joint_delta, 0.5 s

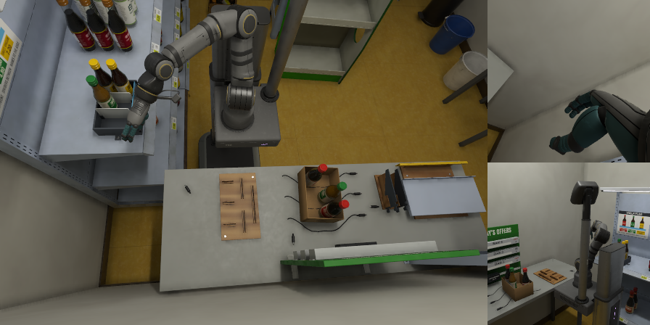R joints 6 -33 -48 116 -6 31 -38, 263 -350 344, 19 -35 -92, 86 -38 33, 47, tips 13 10 105, 18 69 105, 4 69 106. Torso joints 536. Base. Camera 650 -109 1098, -34 11 -93, 7 99 9

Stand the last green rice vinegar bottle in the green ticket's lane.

R487480647601571464487500t500500500i500501500m500500500
